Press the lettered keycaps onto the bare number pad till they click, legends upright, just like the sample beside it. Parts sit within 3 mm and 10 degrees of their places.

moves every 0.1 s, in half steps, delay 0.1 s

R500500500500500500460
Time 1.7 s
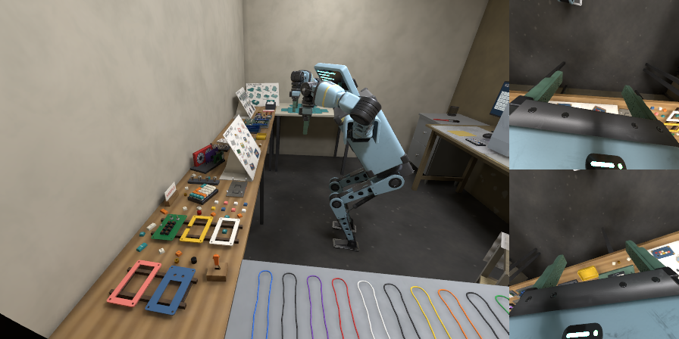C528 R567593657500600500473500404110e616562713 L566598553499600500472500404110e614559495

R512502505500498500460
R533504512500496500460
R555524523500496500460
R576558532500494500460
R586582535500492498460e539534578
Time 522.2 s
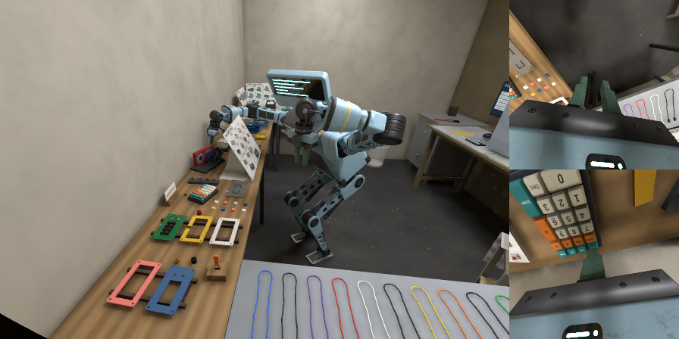C528 R417650635474596505482500402000e491601680 L542600455500600500567500426026e615564446

R500514500
R500502500
R500496500
R500494500
hold
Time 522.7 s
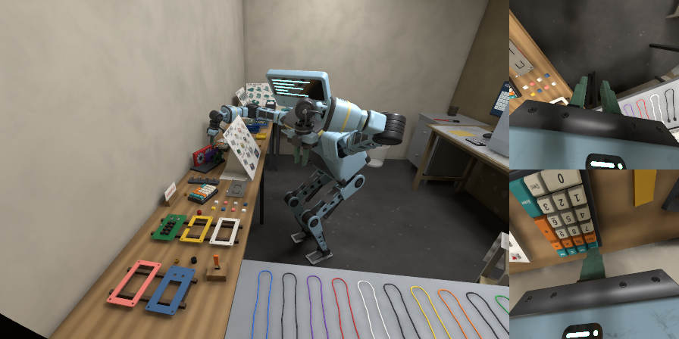C528 R417650635474597505482500402000e491601680 L541600455501600500567500426026e615564446

hold
R500500500
R504488502500500498540
R512468505498500494540
R527444510497500486540
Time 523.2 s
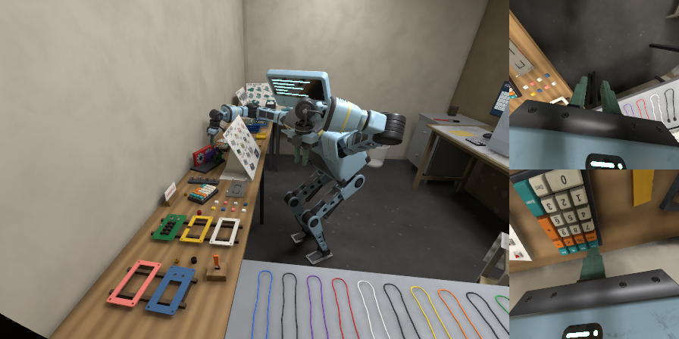C528 R418648635475597504482500402005e491600680 L542600455500600500567500426026e615564446

R543424516497500478540
R547420517497500474534
R543434518497500476500
R535456512497500480500
R525474509497500486500
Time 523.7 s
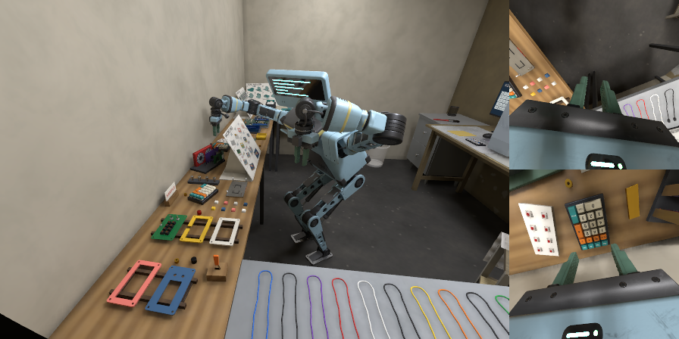C528 R429629639494600501482500402061e493595681 L542600455500600500567500426026e615564446

R514488505500500492500
R506500504500500496500
R502504502
hold
hold
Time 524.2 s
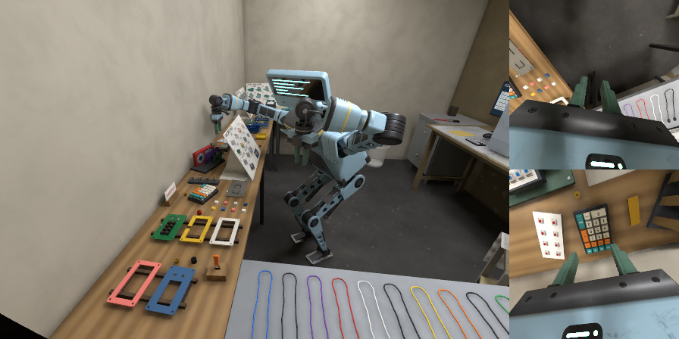C528 R431627640500600500483500402061e493594681 L542600455500600500567500426026e615564446

hold
hold
hold
hold
hold
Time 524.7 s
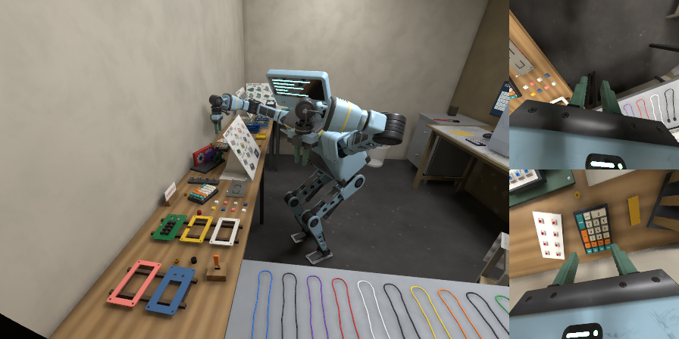C528 R431627640500600500483500402061e493594682 L542600455500600500567500426026e615564446

hold
hold
hold
hold
hold
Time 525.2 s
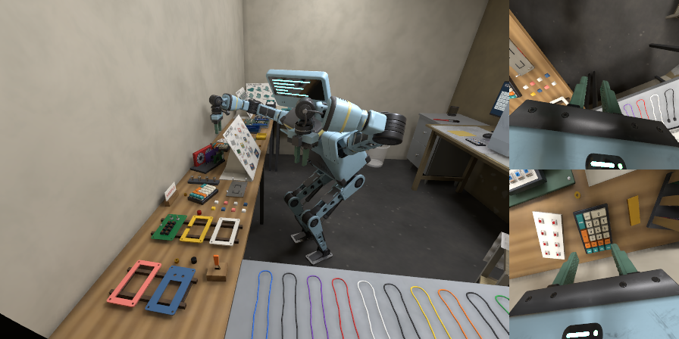C528 R431627640500600500483500402061e493594682 L542600455500600500567500426026e615564446

done
